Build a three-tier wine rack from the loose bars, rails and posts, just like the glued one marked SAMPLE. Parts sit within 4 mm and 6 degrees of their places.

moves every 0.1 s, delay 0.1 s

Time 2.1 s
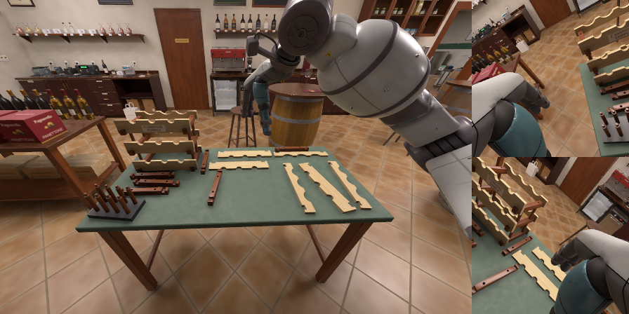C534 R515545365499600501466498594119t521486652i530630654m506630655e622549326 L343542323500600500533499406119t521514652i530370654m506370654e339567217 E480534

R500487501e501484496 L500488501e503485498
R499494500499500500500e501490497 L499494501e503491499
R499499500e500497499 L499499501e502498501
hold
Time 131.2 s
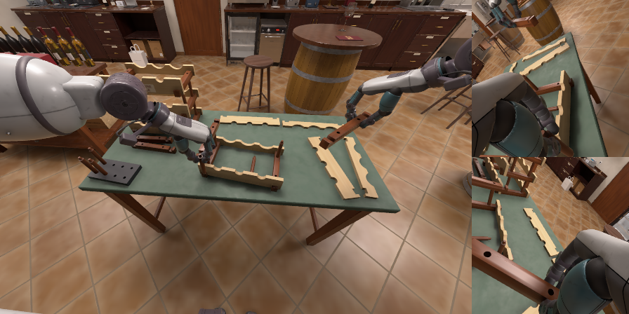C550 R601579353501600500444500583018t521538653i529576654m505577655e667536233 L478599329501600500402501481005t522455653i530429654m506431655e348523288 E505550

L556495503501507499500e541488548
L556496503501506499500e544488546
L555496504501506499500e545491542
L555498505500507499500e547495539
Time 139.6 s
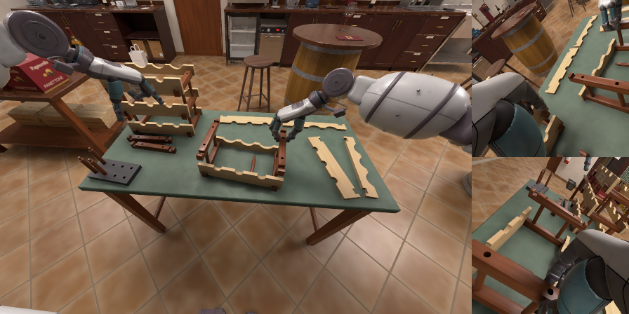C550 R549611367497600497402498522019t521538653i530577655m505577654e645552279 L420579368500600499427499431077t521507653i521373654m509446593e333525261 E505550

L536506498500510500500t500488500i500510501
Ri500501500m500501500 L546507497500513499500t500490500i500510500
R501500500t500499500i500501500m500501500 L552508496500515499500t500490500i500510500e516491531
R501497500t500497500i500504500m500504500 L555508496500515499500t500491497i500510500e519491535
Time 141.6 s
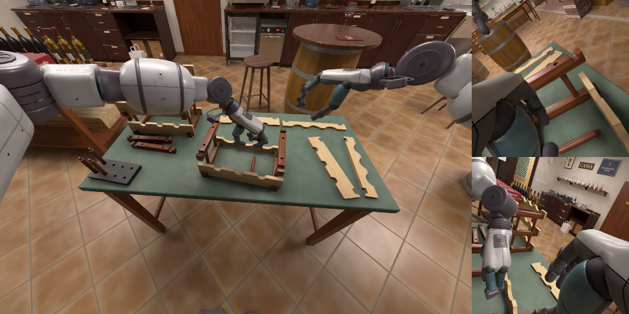C550 R563570363463592510448470580043t521526653i530590655m505590654e664539245 L516624360503600497402504519018t524469633i526417635m509446592e392542326 E505550

R509457497500514508500 L509532499t500498500
R508464497500512507500 L503522499t500498500
R506473497500509505500e503492489 L501510500
R504482498500506503500e501492494 L500502501500500500500
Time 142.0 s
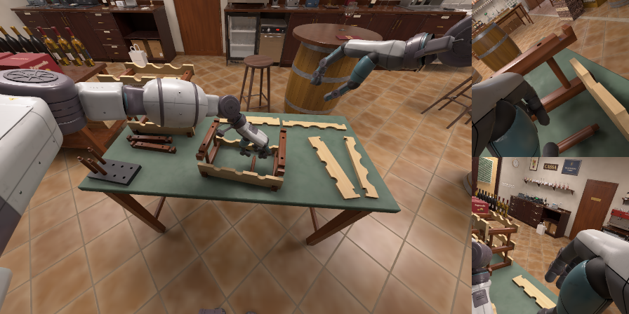C550 R567552362455587519470465589043t521526653i530590655m505590654e666535238 L520636360504600498403504522017t524468633i526416636m509446593e396548327 E505550

R502492499 L500500500
hold
hold
hold
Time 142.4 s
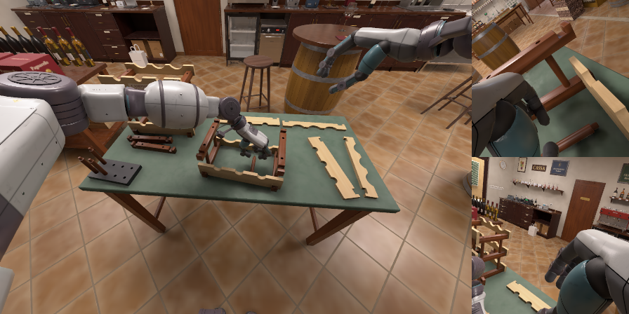C550 R568550362455587520472465589043t521526653i530590655m505590654e666535238 L520636360504600498403504523016t524468633i526416636m509446593e396548327 E505550

hold
Le498511498
Le495523495
Le495527494
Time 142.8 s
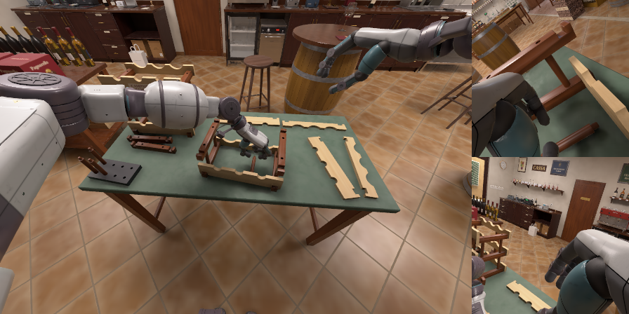C550 R568550362455587520472465589043t521526653i530590655m505590654e666535238 L520636360504600498403504523016t524468633i526416636m509446593e395553326 E505550

Le496526493
Le497526493
Le498526493
L500501500e499519495
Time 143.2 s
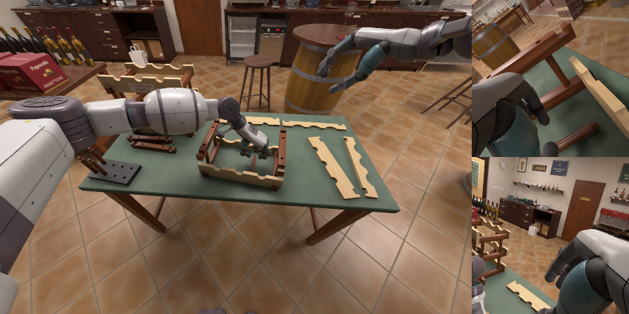C550 R568550362455587520472465589043t521526653i530590655m505590654e666535238 L520636360504600498403504523016t524467633i526416636m509446593e394564323 E505550

Le500508498
hold
L500500500
hold
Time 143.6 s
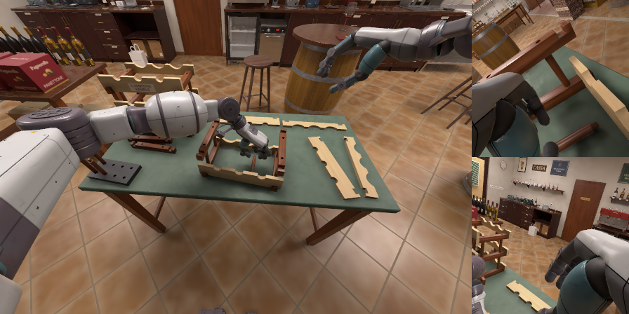C550 R568550362455587520472465589043t521526653i530590655m505590654e666535238 L520636360504600498403504523016t524467633i526416636m509446593e394566322 E505550

hold
L500508500
L500516500
L500521499
L500520500501500500500
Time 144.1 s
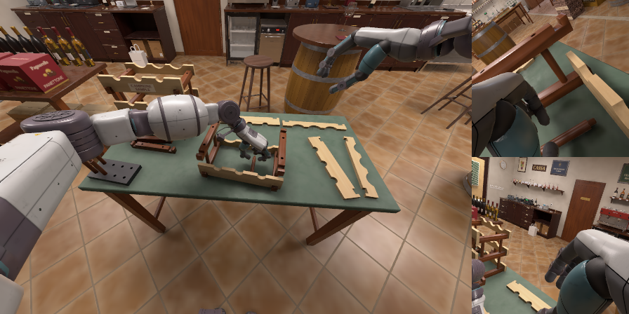C550 R568550362455587520472465589043t521526653i530590655m505590654e666535238 L520642360504600498403504523016t524467633i526416636m509446593e394569322 E505550

L500520500
L500517500e502506499
L499511499e501502499
hold
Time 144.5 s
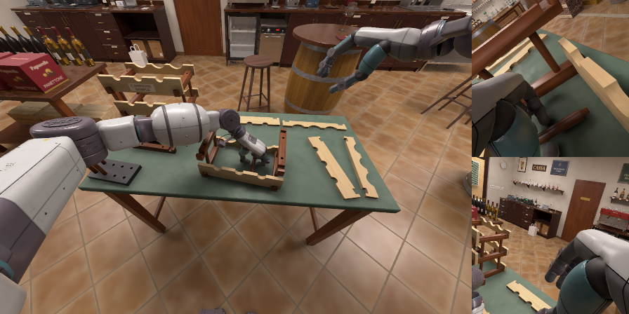C550 R568550362455587520472465589043t521526653i530590655m505590654e666535238 L520648360504600499403504523016t524467633i526416635m509446593e395572321 E505550

hold
hold
Lt500499500i500502500
Lt500496500i500505500
hold
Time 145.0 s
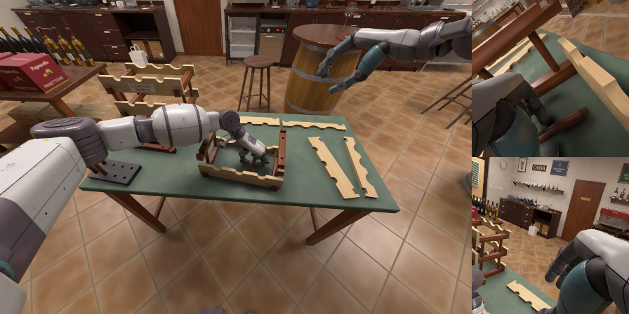C550 R568550362455587520472465589043t521526653i530590655m505590654e666535238 L520648360504600499403504523014t524466633i526418635m509446593e395572321 E505550

Li501505500
Lt500498500i501505500
Li501505500
Lt500498500i500505500
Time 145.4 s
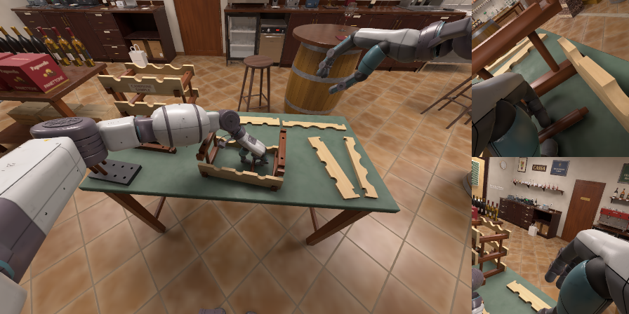C550 R568550362455587520472465589043t521526653i530590655m505590654e666535238 L520648360504600499403504523008t524463633i527424635m509446593e395572321 E505550

Lt500497501i500504501
Lt500497501i500504501
Lt500501500i500499500
Lt500499499i500501499m500500498
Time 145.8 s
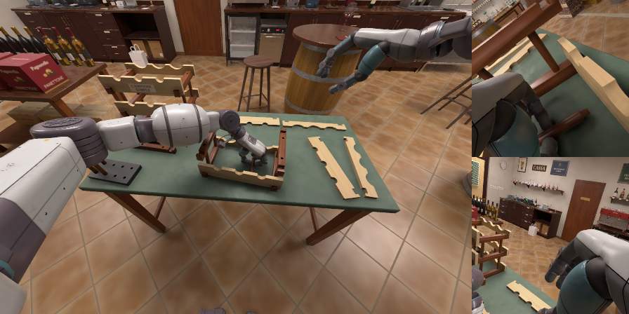C550 R568550362455587520472465589043t521526653i530590655m505590654e666535238 L520648360504600499403504523004t524461634i527428636m509446593e395572321 E505550

Lt500498498i500502498m500501496
hold
L500501500t500497499i500504499m500500496
Lm500500496
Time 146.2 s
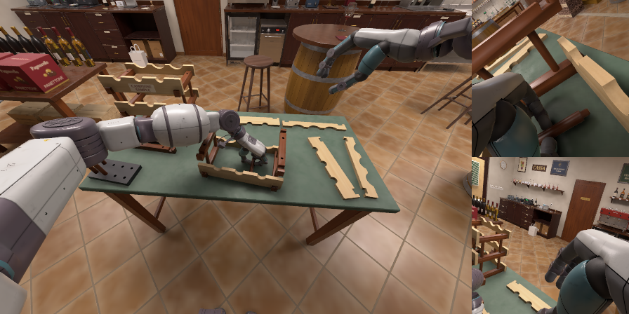C550 R568550362455587520472465589043t521526653i530590655m505590654e666535238 L520648360504600499403504523003t524461632i527428634m509446589e395572321 E505550

Lm500500496
Lt501497500m500500496
Rt500499500m500501500 L500500500
R497502502498503501500i500501500 L500496500m500500497
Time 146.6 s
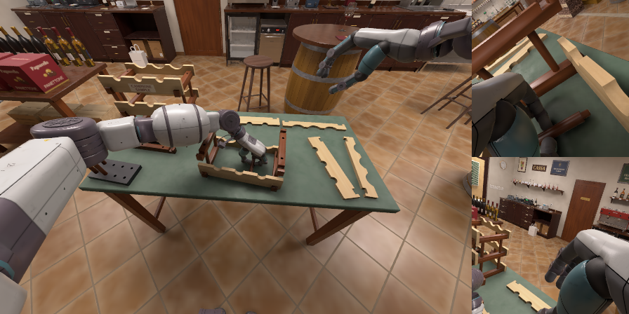C550 R568550362455587520472465589043t521526653i530590655m505590654e666535238 L520648360504600499403504523003t524461633i527429635m509446584e395572321 E505550

R494503504496506502500 L500490500
R490504505494509502500 L500486501m500499498
R487506506493512503500 L500485501
R485507507492514504500 L501482501497497499500
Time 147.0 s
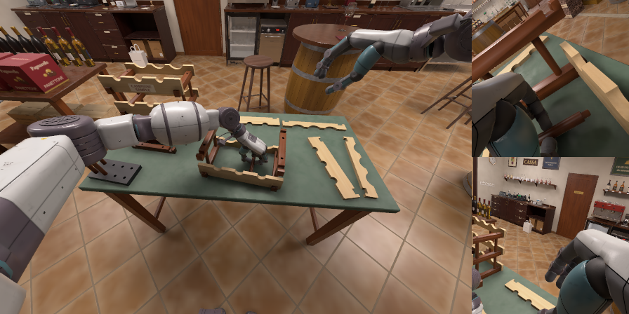C550 R564552364454587518485472595045t521526653i530591655m505591655e664534242 L520643360504600499403504523003t524460633i527429635m509445581e394570321 E505550

R485507508491515504500 L503479503495494497500
R484507509491516504500 L504478505493490496500e495494500
R484508509491516504500 L505479506491487495500e494494499
R485507508492515503500 L506479507490486494500
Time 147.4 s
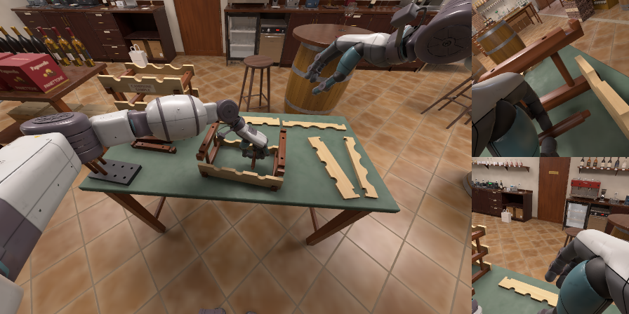C550 R558555368452586518509485598045t521526653i530591655m505591655e661534251 L522634361509599490401510508003t524460633i527429635m509445581e392567321 E505550

R487506507493513503500 L506480507490485493500
R490505505494510502500 L506482506490485493500
R493503503496507501500 L505482507490485494500
R496501502 L506482507490485494500
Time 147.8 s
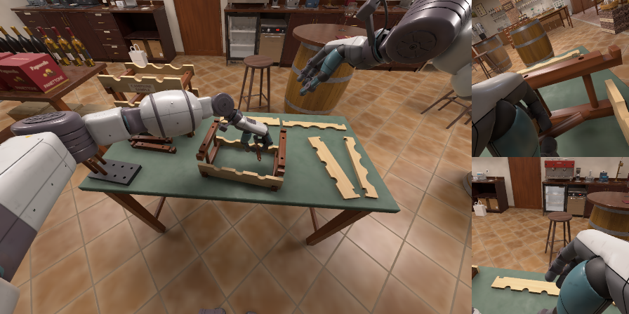C550 R554557370451585518524494597045t521526653i530591655m505591655e658533259 L525626363520596480402518487003t524460633i527429635m509445581e390568320 E505550

R499501500499501500500e499496502 L506483506491485494500e492496497
L506484505491485493500e492495497
L505483506490485493500
R500500500 L505484506490486494500
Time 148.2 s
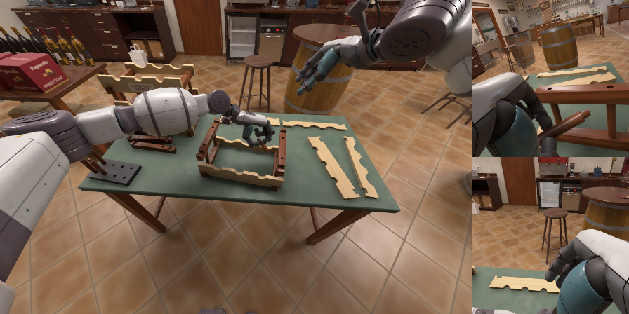C550 R553557370451585518526495596045t521526653i530591655m505591655e658532259 L528619366533590472410522463003t524460633i527429635m509445581e387566319 E505550

L506484506490486494500
L506484505490485493500
L506484505491485493500
L505483505491485494500e493484500
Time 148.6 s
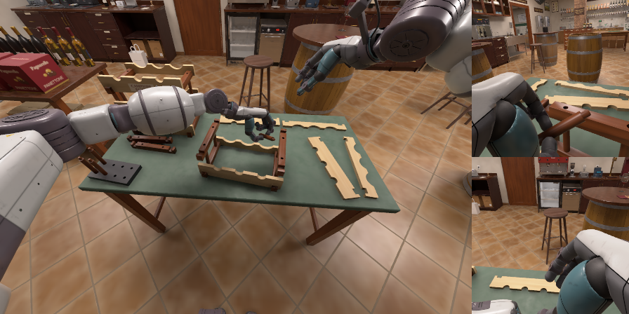C550 R553557370451585518526495596045t521526653i530591655m505591655e658532259 L531611368550581467424522439003t524460633i527429635m509445581e384563318 E505550

L506482505490485494500e495480502
L506482505490485493500e495478502
L506483504490485493500
L506482504490486494500e497477502
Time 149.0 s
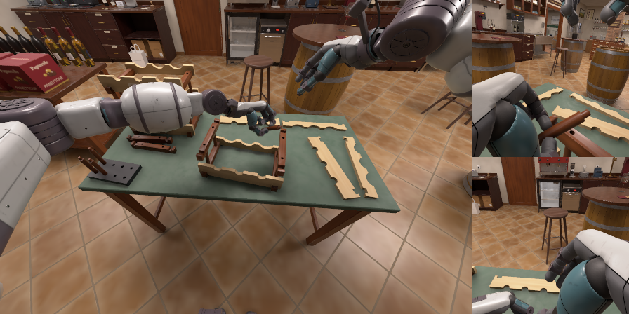C550 R553557370451585518526495596045t521526653i530591655m505591655e658532259 L534602370564571469442517420003t524460633i527429635m509445581e382554319 E505550

L506481504490486494500e498492500
L506480504490485494500e497506497
L506480504490485494500e498516496
L506477504491486494500e499519496
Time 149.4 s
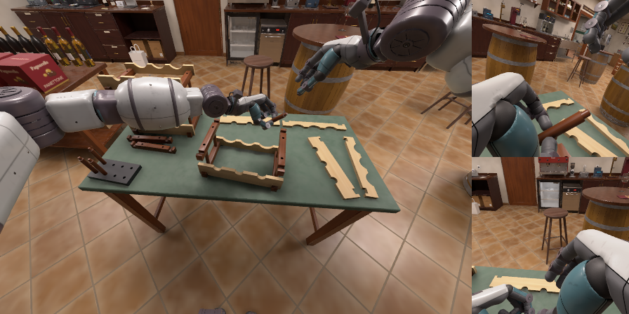C550 R553557370451585518526495596045t521526653i530591655m505591655e658532259 L538594373575561474461508408003t524460633i527429635m509445581e381554318 E505550

L505478504492487495500
L504480503494490496500
L503486502496493497500
L501493501
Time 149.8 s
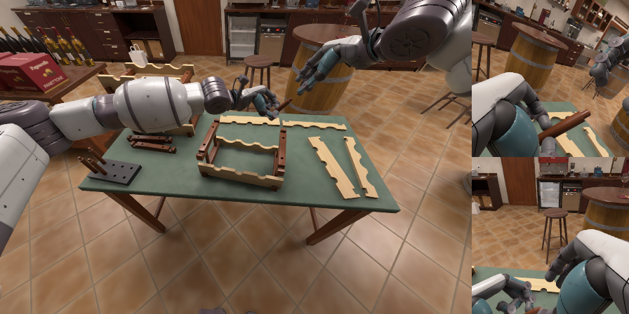C550 R553557370451585518526495596045t521526653i530591655m505591655e658532259 L540585374582554480476501403003t524460633i527429635m509445581e382561317 E505550

L500498501499499499500
hold
hold
R498506501t500502500i500497500m500498500
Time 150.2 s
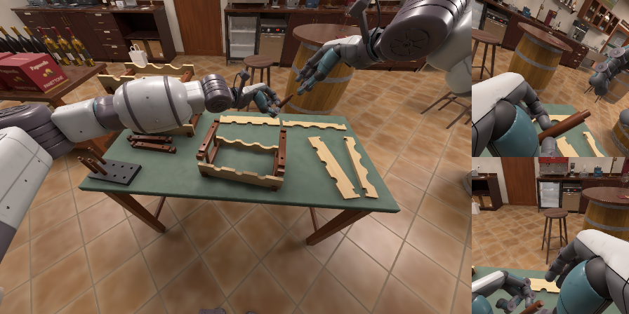C550 R553557370451585518526495596045t521526653i530591655m505591655e658532259 L540585374582553481477500403003t524460633i527429635m509445581e382561317 E505550

R495511502500499501500t500505500i500493500m500495500
R492515503
R491517504500500501500t500504500i500493500m500495500
R490517503t500504500i500493500m500495500
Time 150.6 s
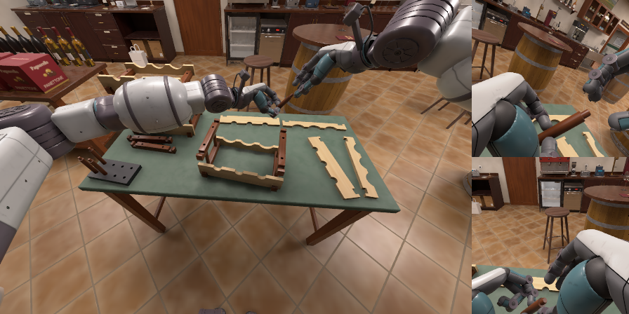C550 R551562371450585517525495597035t521530653i530584655m505586655e657535262 L540585374582553481477500403003t524460633i527429635m509445581e382561317 E505550

R491515503t500504500i500493500m500495500
R492513502t500504500i500493499m500495500
R494511502500500500500t500504500i500493499m500495500
R496507501t500504500i500494500m500495500
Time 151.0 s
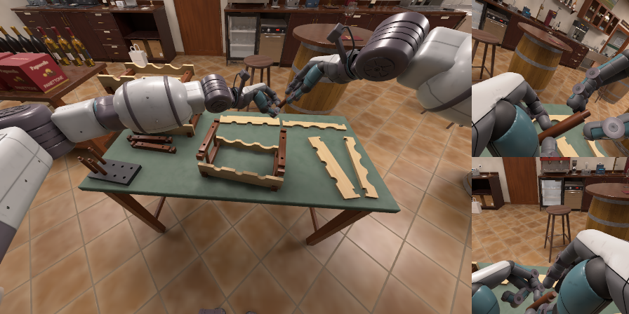C550 R547569372450585517525496597022t521535653i530575654m505579655e655537264 L540585374582553481477500403003t524460633i527429635m509445581e382561317 E505550

Rt500505500i500496500m500495500
Rt500505500i500495500m500495500
Rt500505500i500494500m500495500
Rt500505500m500495500
